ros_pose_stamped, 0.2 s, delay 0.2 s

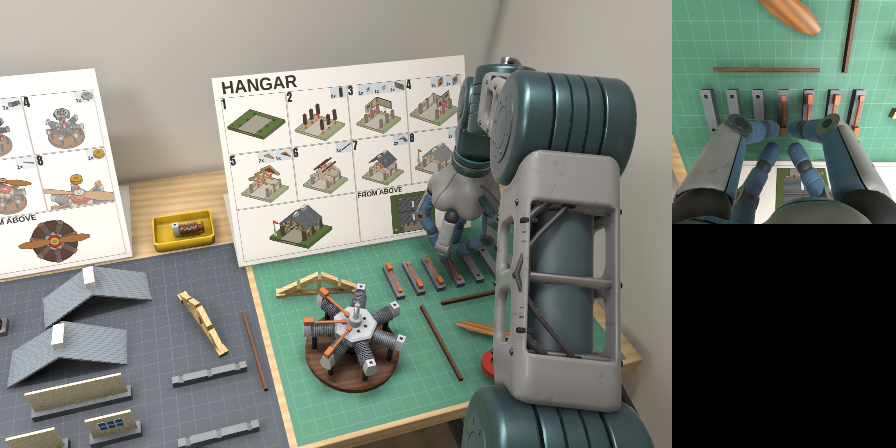R 574 -370 46, 0 0 -100, 79 61 0, 22, tips 0 -21 158, 21 0 157, 0 21 157, -21 0 157. Base. Camera 74 101 688, 65 -33 -68, -42 -91 5
pose: {position: {x: 0.5736, y: -0.3704, z: 0.0458}, orientation: {x: 0.443, y: 0.896, z: 0.002, w: 0.000}}
gripper: {position: 0.0223}
thumb: {thumb_x: 0.0000, thumb_y: -0.0205, thumb_z: 0.1576}
index: {index_x: 0.0208, index_y: 0.0000, index_z: 0.1572}
middle: {middle_x: 0.0000, middle_y: 0.0208, middle_z: 0.1571}
ring: {ring_x: -0.0206, ring_y: 0.0000, ring_z: 0.1575}
base: {forward: 0.0000, left: 0.0000, turn_left: 0.000}

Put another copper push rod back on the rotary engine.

pose: {position: {x: 0.5737, y: -0.3706, z: 0.0363}, orientation: {x: 0.451, y: 0.893, z: 0.002, w: 0.001}}
gripper: {position: 0.0226}
thumb: {thumb_x: 0.0000, thumb_y: -0.0212, thumb_z: 0.1577}
index: {index_x: 0.0209, index_y: 0.0000, index_z: 0.1572}
middle: {middle_x: 0.0000, middle_y: 0.0209, middle_z: 0.1571}
ring: {ring_x: -0.0207, ring_y: 0.0000, ring_z: 0.1574}
